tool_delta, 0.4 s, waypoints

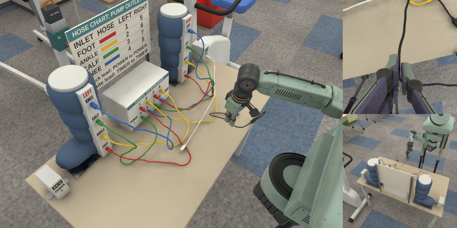R 251 746 618, -1 99 11, 75 -6 66, 3. Base. Camera 913, 1 76 65, 100 -2 0

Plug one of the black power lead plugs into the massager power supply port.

R472393597508490499497
